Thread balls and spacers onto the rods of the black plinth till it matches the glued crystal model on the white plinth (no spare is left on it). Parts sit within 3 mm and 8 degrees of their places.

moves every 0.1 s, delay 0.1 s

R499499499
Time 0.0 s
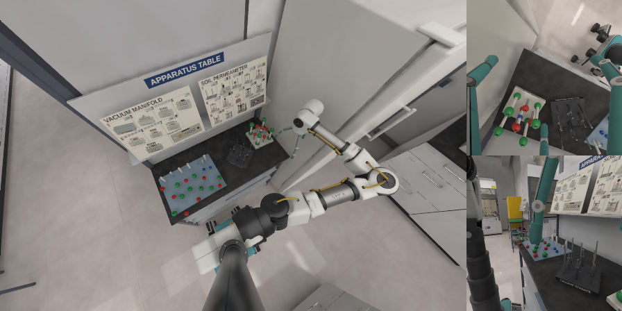C564 R584709370500600500411500455175t500404700i583548700m417548700e627642289

B497503500
B488509500
B477518500
B467527500
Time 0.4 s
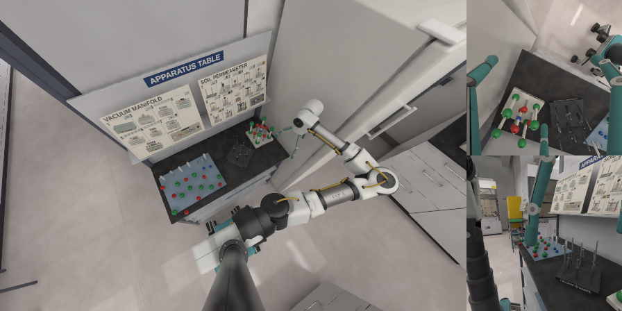C565 R583710369500600499411499455175t500404700i583548700m417548700e625642288

R496494493 B460533500
B455536500
B454536499
B456534499
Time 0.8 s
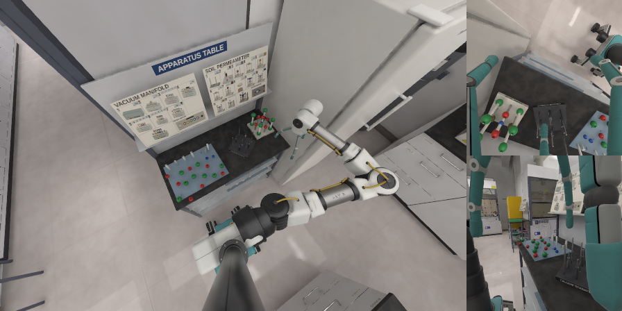C564 R582708369500600500411500455175t500404700i583548700m417548700e626642291

B462529500
B470522500
B481514500
B492505500
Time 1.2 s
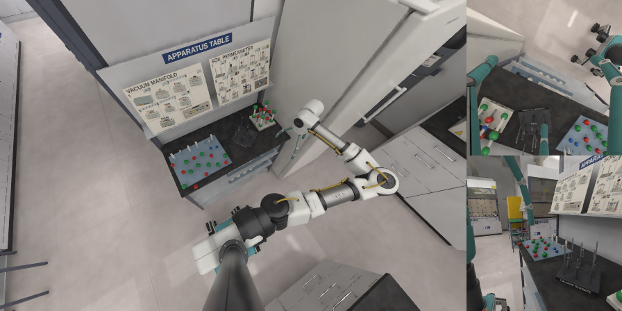C564 R585708371500600500411500455175t500404700i583548700m417548700e629642292

hold
hold
hold
hold
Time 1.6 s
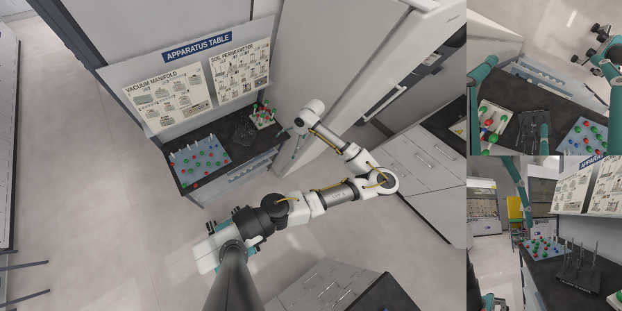C564 R585709370500600499411500455175t500404700i583548700m417548700e627642289

hold
hold
hold
hold
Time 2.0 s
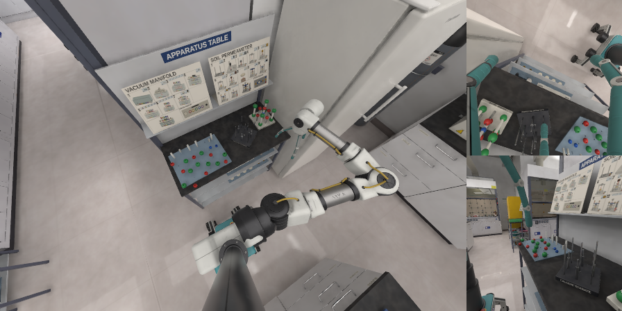C564 R584709370500600500411500454175t500404700i583548700m417548700e627642289

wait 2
R497500499
R490502501500498501500
R480506505499496502500
R468510509499494502500e494515525
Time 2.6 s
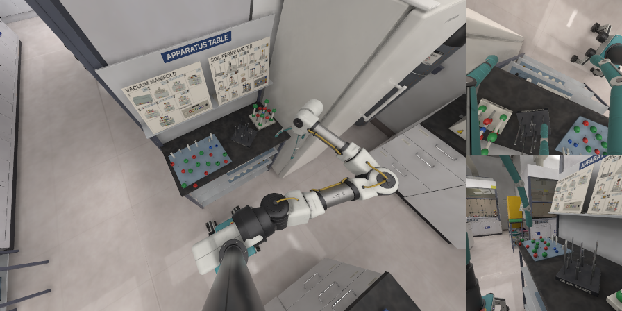C564 R583709370500600500411500454175t500404700i583548700m417548700e627642289

R457514512498493503500e491519533
R446515513498491503500e487521540
R436515513498488503500e483521545
R427513512499486503500
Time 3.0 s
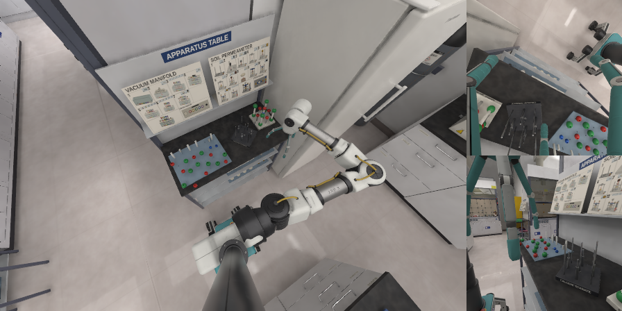C564 R569714374497600497416496447175t500404700i583548700m417548700e623648300

R421511510499485503500
R418507507500485502500
R417504504501484501500
R419500500502484500500
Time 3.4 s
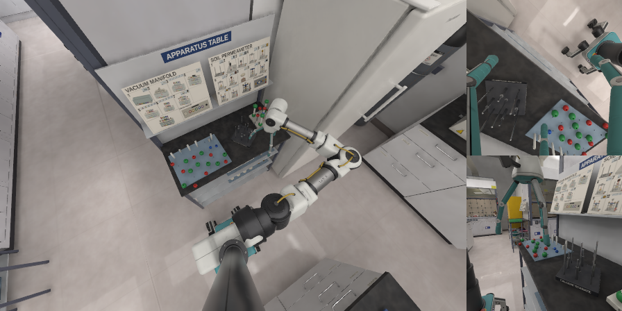C564 R538719378494600495428492431175t500404700i583548700m417548700e609658325

R423498497502484499500e458498545
R430496494503485498500e459484539
R437493493503487498500e460480534
R445492491503488498500e464486528
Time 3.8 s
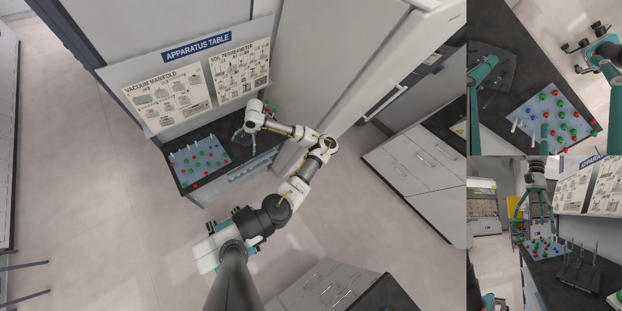C564 R512718377497600496443495418175t500404700i583548700m417548700e593656340

R457494492503491498500e472492520
R469495493503493499500
R480496494502495499500
hold
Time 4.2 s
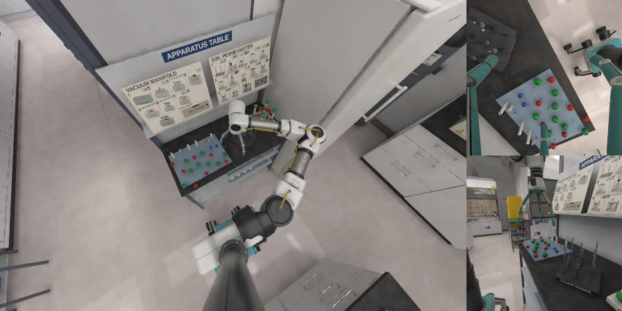C564 R499717376500600499451499413175t500404700i583548700m417548700e585654346

hold
hold
hold
hold
R499498498
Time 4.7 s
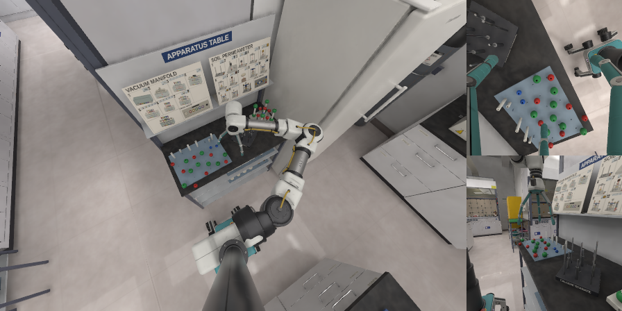C564 R497717375500600500453500412175t500404700i583548700m417548700e583654347

R498498497
hold
hold
R499498498
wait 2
R497502497501503501500t500503500i497499500m503499500
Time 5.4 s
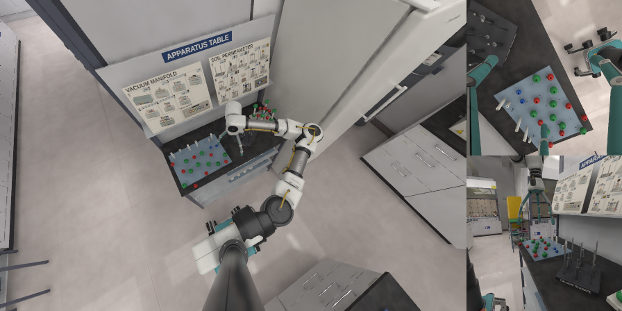C564 R497716375500600500453500412175t500404700i583548700m417548700e583654347

R494507495502507502500t500509500i492496500m508496500
R489522492504512502500t500512500i490494500m510494500
R484537489505516503500t500511500i491494500m509494500
R481551487505517504500t500511500i491494500m509494500
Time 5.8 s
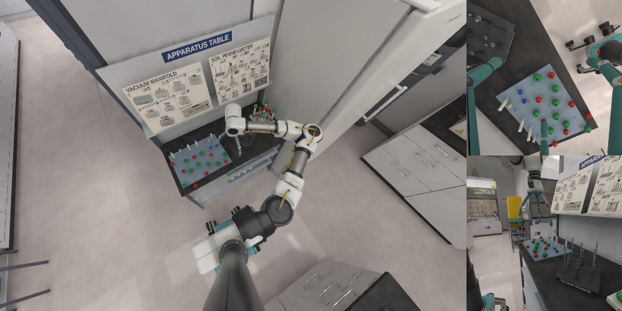C564 R494721374498600503445502417157t500415700i574543700m426543700e583657347

R481557488504516504500t500511500i490495500m509495500e497524500
R482559488504513504500t500511500i490495500m510495500e496524500
R483558489503510503500t500511500i490495500m510495500
R484556489502507502500t500511500i491494500m510494500
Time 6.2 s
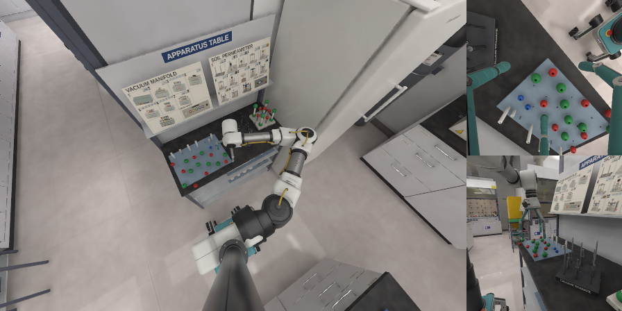C564 R487742370495600508430503429129t500429700i561536700m438536700e580666348

R486551491502505502500t500511500i491494500m509494500
R489542492t500511500i490494500m510494500
R492531494t500511500i490494500m510494500
R496518496t500512500i490494500m510494500
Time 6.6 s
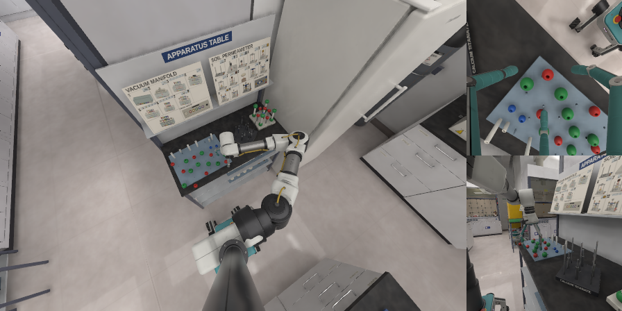C564 R483758368494599510426503433104t500442700i551529700m449529700e577673349

Rt500512500i490494500m510494500
Rt500512500i490494500m510494500
Rt500512500i489494500m511494500
Rt500512500i489494500m511494500
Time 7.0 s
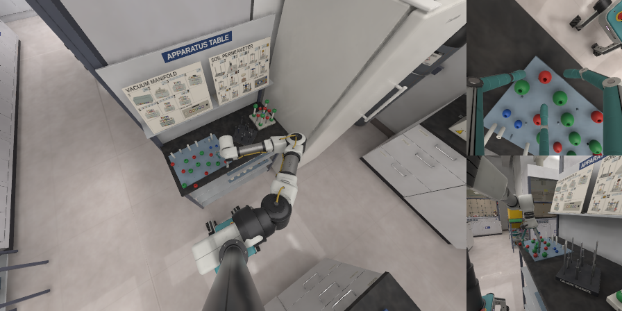C564 R482763367494599511426503433074t500458700i538522700m462522700e576676349

Rt500501500i498499500m502499500
Rt500513497i484491496m516491496
Rt500504500i496498500m504498500
Rt500512498i486492497m514492497
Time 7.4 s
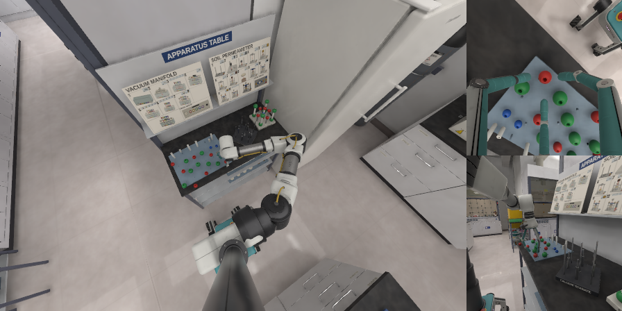C564 R482763367494599511426503433052t500468699i528516699m472516699e576676349

Rt500497502i504502502m496502502
Rt500497501i503502501m497502501
hold
hold
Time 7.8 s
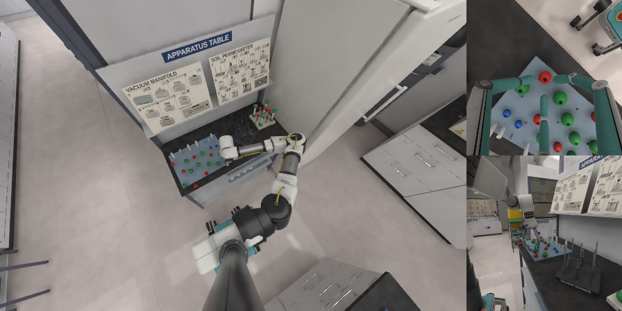C564 R482763367494599511426503433041t500473700i523513699m477513699e576676349

hold
R499504499
R499511499
R499518499
R500521500
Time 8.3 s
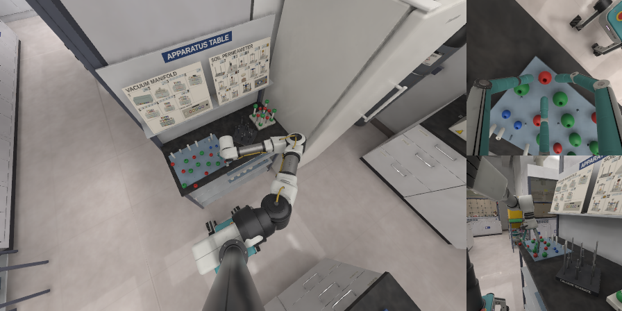C564 R482765367494599511426503433044t500471700i525514699m475514699e575677348

R500519499
R500516499
hold
R499503498
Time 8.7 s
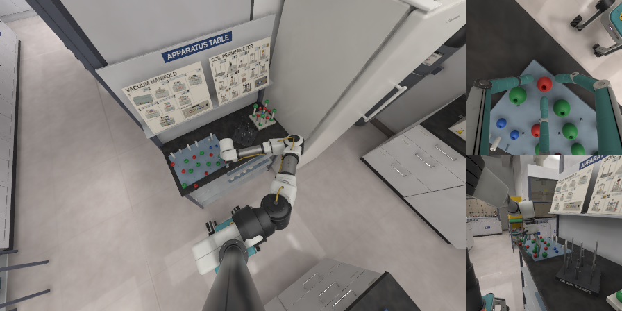C564 R482772368494599510426503433044t500471700i525514699m475514699e575680348

hold
hold
R499499499
Rt500504500i498498500m502499500
Rt500506500i496497500m504497500
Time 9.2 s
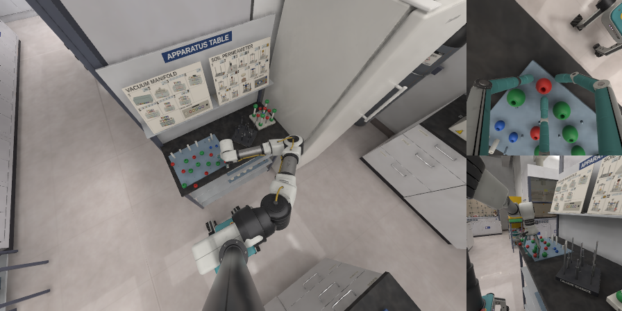C564 R482773367494599511426503433044t500471700i525514699m475514699e575680348

Rt500506500
Rt500506500i496498500m504497500
Rt500506500i496498500m504498500
Rt500506500i496498500m504498500
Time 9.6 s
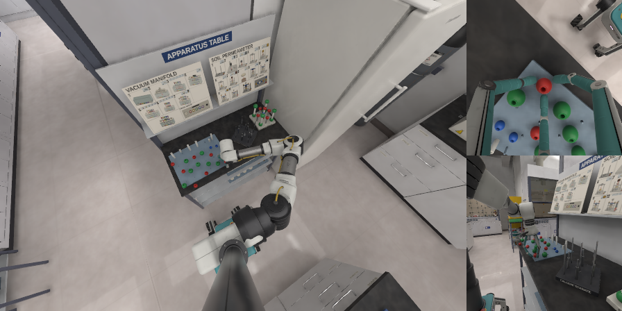C564 R482773368494599511426503433033t500478700i520511699m480511699e575680348

Rt500506500i496498500m504498500
Rt500501500i499500500m504498500
Rt500504499i496498499m504498499
Rt500508497i490494497m509495497
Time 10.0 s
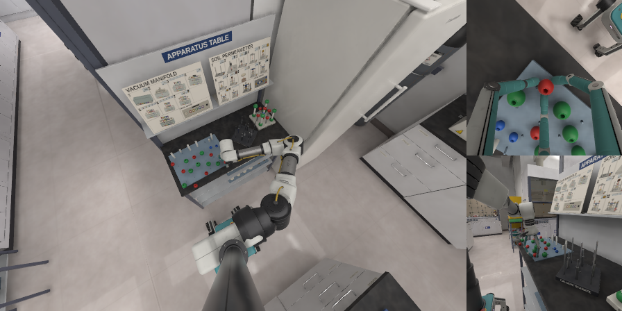C564 R482773368494599511426503433025t500483700i518511700m483510700e575680348

R500497499t500510497i488492496m511494496
R500489499t500509497
R500478500
R502468503e508482501
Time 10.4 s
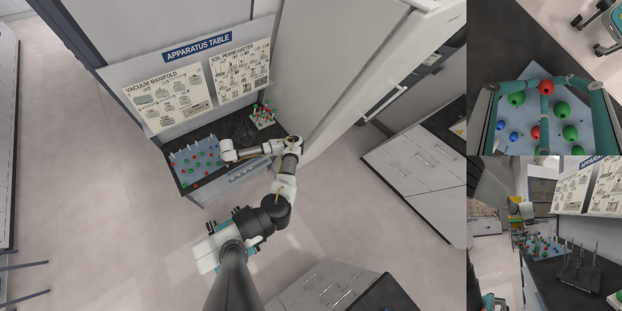C564 R482772367494599511426503433023t500485699i517510700m484509699e575680348

R507463510500499500500
R515461522500497500500
R521460532499496500500
R527460541500495499500
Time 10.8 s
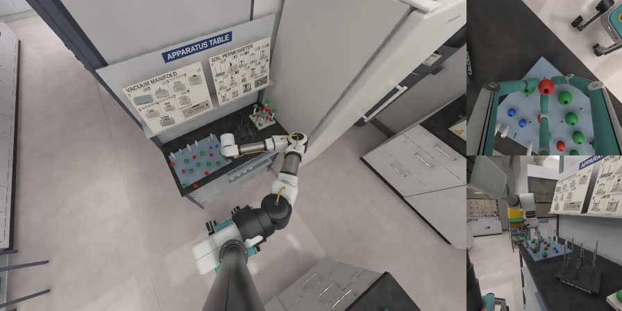C564 R484760371493599511427502432023t500485699i517510700m484509699e578673348

R529460544500494499500
R529461546500494499500
R530463547500494500500
R531465547500494500500
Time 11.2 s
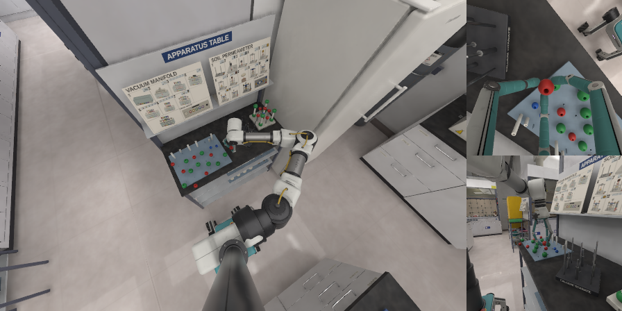C564 R495745389493599510433502426023t500485699i517510700m484509699e585665346

R531467549501494500500
R532470549501494499500e502486500
R532473551501493499500
R532478551500493499500
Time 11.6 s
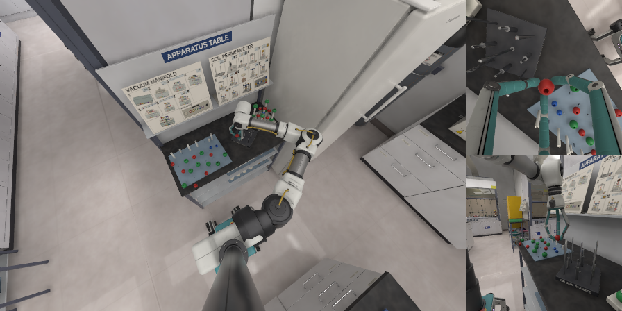C564 R505735405492599509438502422023t500485699i517510700m484509699e586661345

R531482548500494500500i488492495m511495496
R526489539501495500500
R519493528
R510497515501498499500
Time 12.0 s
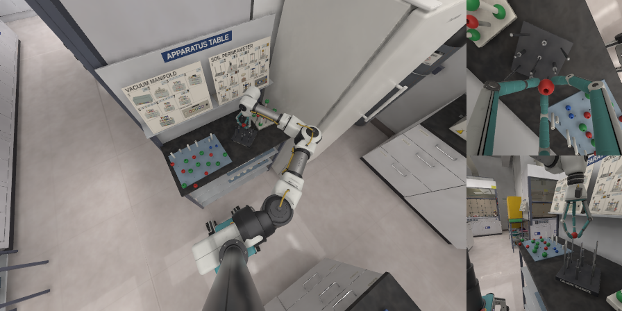C564 R516728422491599508444502417023t500485699i517510699m484509699e583658347

hold
R500498500
R500498498501500500500i486492495m512495496
hold
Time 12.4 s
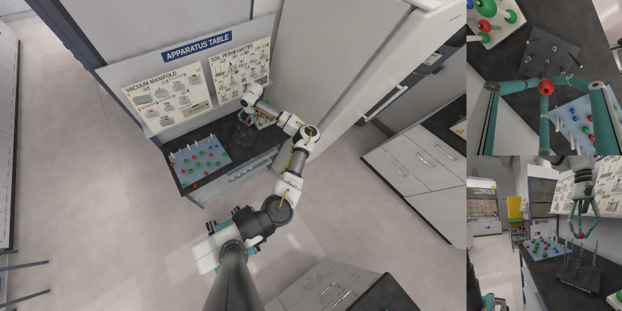C564 R519728426492599508446502416023t500485699i517510699m484509699e582658347

Rt500509497m512494496
Ri485491495m513494496
R499499500499502501500
R500498502497505501500t500509497m514494495
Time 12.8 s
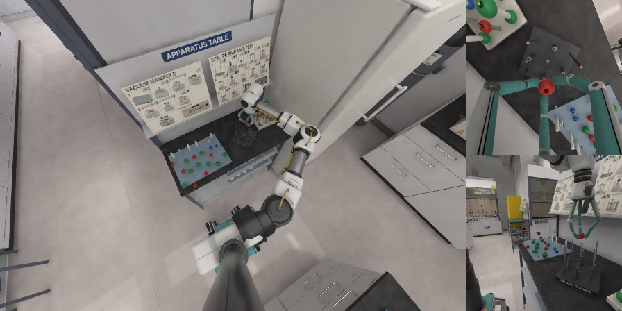C564 R519728427492599509446503416023t500485699i517510699m484510699e582658347

R501498504496507501500t500510497i484491494m514493495
R501498504496507501500
Ri483490494
Rm515493495
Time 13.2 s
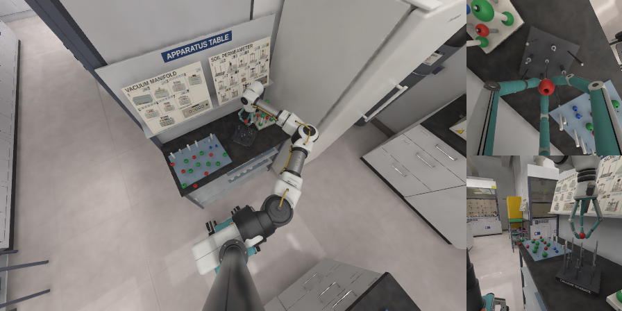C564 R519728428491599505440499420022t500485699i517510699m484510699e580658348

R500498499
Rt500511497
hold
R499499498
R499504498
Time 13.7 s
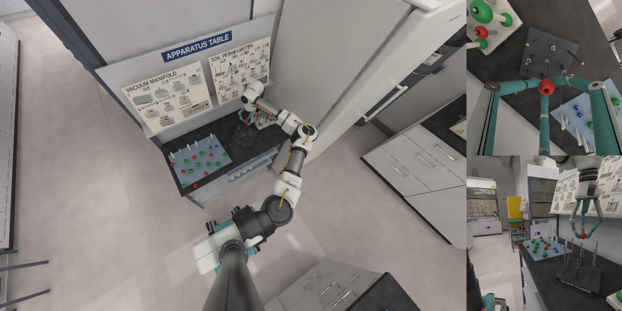C564 R519728428490599504439498421022t500486699i517510699m485510699e579658349

R499510499
R500513499
R500512499
R500511498
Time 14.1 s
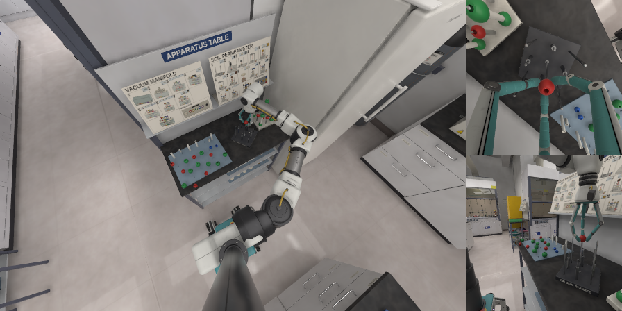C564 R519732428490599504439498421022t500486699i517510699m485510699e579660349

R500513498
R499521498e496507502
R499530499e495510502
R499538499500500500500e494513502
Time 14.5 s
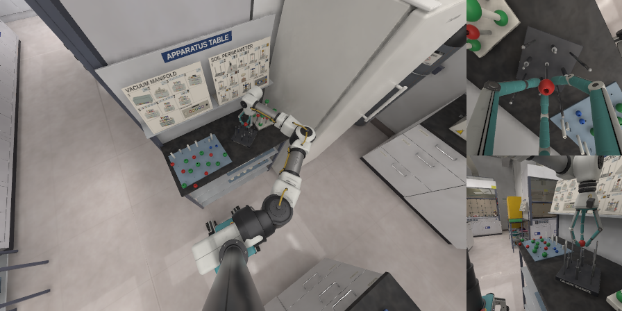C564 R519739428490599504439497421022t500486699i517510699m485510699e579662349

R500543498e494516502
R500545498e493517502
R499544498
R499542498
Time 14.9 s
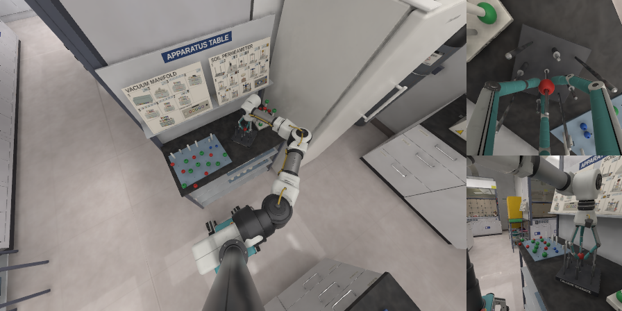C564 R519755428491599504439497421022t500486699i517510699m485510699e577666349

R500537498
R500527499
R499518498
R499509498
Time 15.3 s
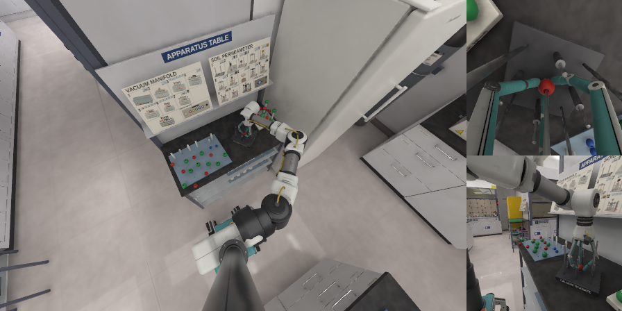C564 R519767428490599504439497421022t500486699i517510699m485510699e575672349

hold
Rt501510497i482491494
hold
hold
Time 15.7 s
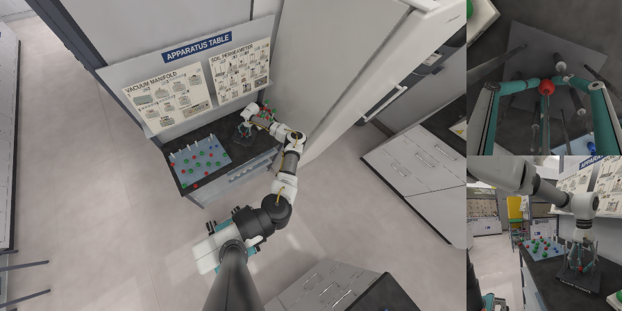C564 R519769429490599504439497421022t500486699i517511699m485510699e574673350

R500498499t500505498i491495497m508496497
Rt500499500i500499500m501500500
R500497499i501500500m499501500
R499495498t500499500i501501500m499501500
R499487498t500498500i501501500m498501500
R499476498t500497500i502501500m498501500
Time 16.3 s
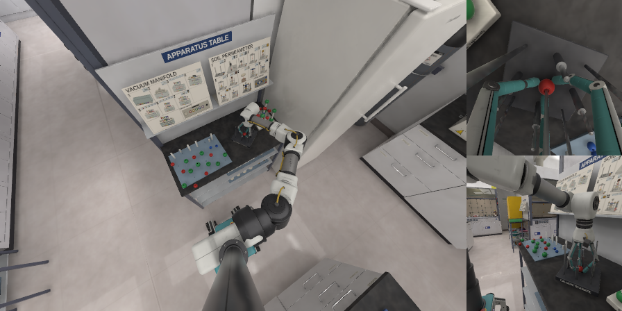C564 R519769428490599504439497421026t500484699i519512700m483511699e574673349

R500461499t500491500i506503500m494503500
R500450498i505502500m496502500e505480502
R500443498i502501500
R499440498i498499500m500499500
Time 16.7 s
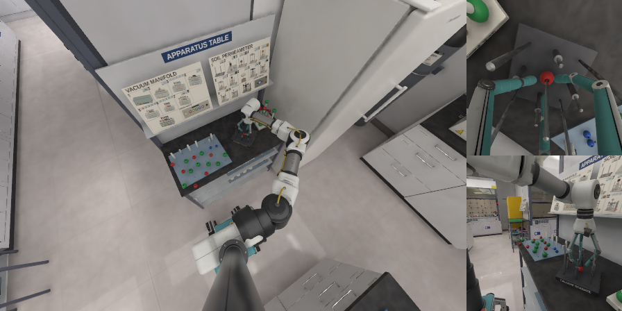C564 R519755429490599505439498421040t500475699i524514700m478514699e578666349

R499440498
R498440497i499499500
R491445494499498499500
R480453489499496498500
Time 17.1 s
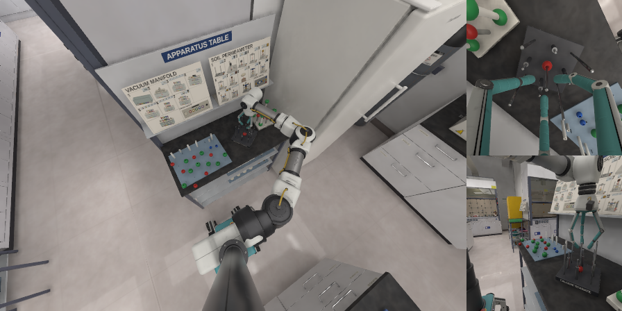C564 R519736428490599505439498421038t500475699i522513700m478513699e579661349

R463470481499493497500e484488508
R450486475498491496500
R442497470498489496500
R440500469498489496500
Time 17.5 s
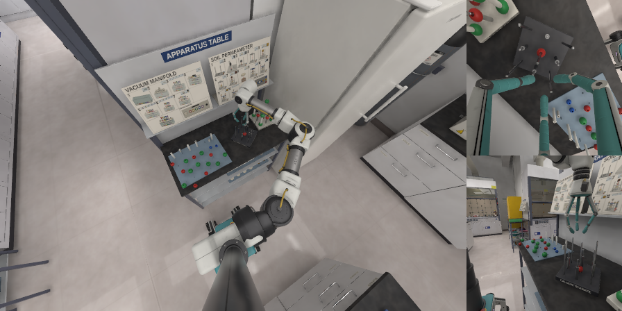C564 R508724423493600503445498417038t500475699i522513700m478513699e574656351

R440500469498488497500
R441499469498487497500e463498512
R441495470498486497500
R441491471498484497500
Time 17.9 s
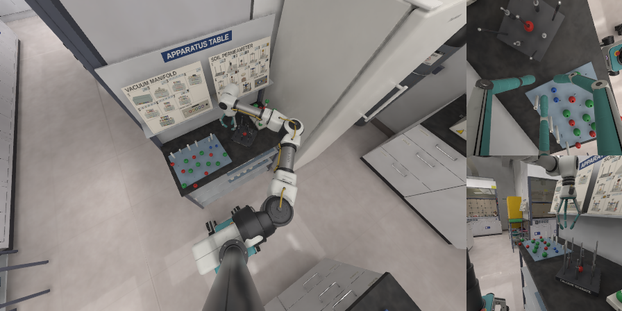C564 R488724412497600500457498410038t500475699i522513700m478513699e562656356

R444484472498482497500
R450477476498480498500
R462469482498478499500
R472467489498478500500
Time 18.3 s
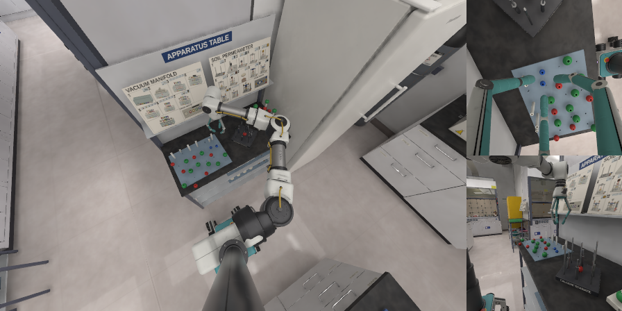C564 R467719402502600497481497402038t500475699i522513700m478513699e544653359

R479475498500478501500e479487501
R481491504501480501500
R483515509502485501500
R484533511502491502500
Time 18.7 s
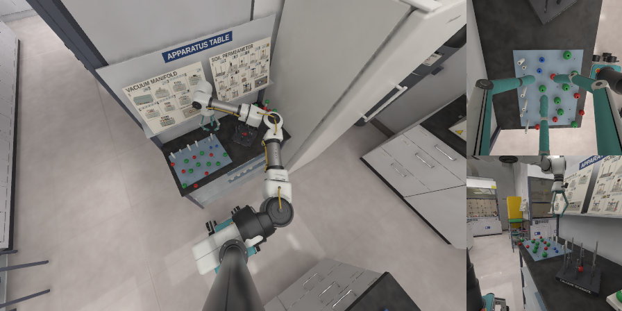C564 R460712401502600497505497400038t500475699i522513700m478513699e539650360

R486546511503496502500
R488549511503499502500
R489550510504501502500e490523500
R489550510504502502500
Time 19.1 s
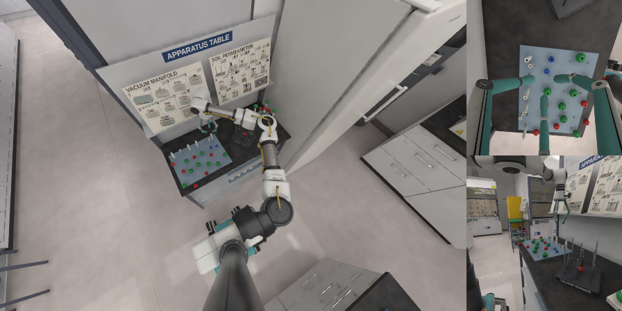C564 R454728406500600499512499401038t500475699i522513700m478513699e533659359

R490550510
R490550510503502502500
R490549510503502502500
R491548510503502502500
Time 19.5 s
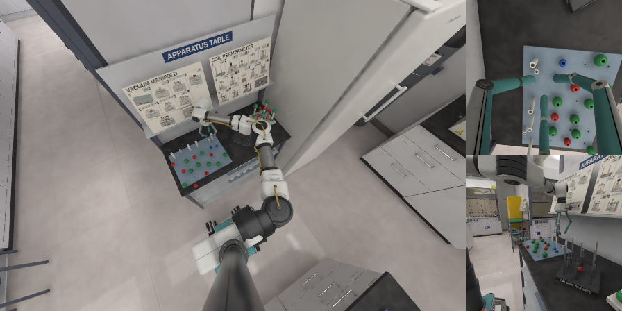C564 R451744410499600502511502401038t500475699i522513700m478513699e529665359

R492540507503502502500
R494530505
R496516503
R498506500
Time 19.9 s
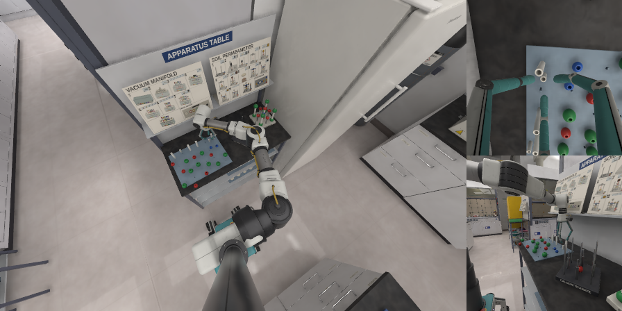C564 R448760414497600505508505400038t500475699i522513700m478513699e525674357

R500500499501500500500
R500499498
hold
R500500499t500502500i497498500m502499500
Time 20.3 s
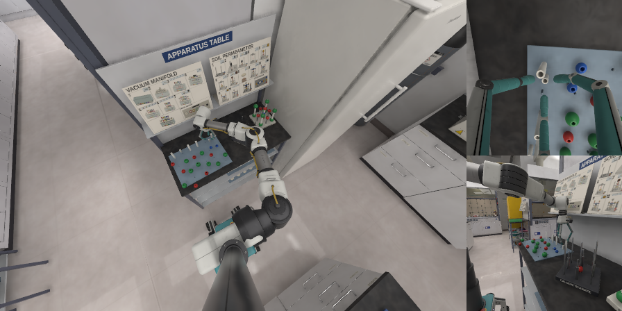C564 R447762414496600506508506401038t500475699i522513700m478513699e524675357

R500507498i497498499e497501499
R500515498t500506499i492495498m508496498
R500520498t500503500i498499500m503499500
R500521498t500504499i495497499m505497499
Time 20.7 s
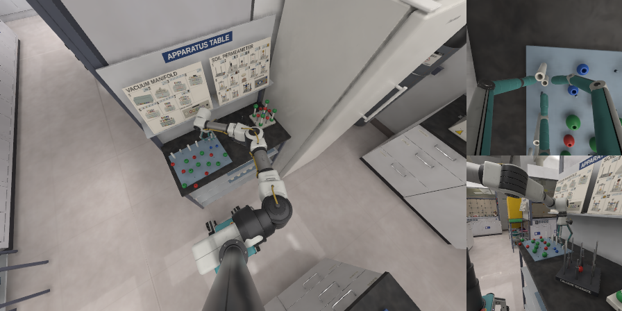C564 R448767414497600506508506401026t500479699i516509698m484510698e523676356

R499513498t500500501i502501501m498501501
R499505498
hold
hold
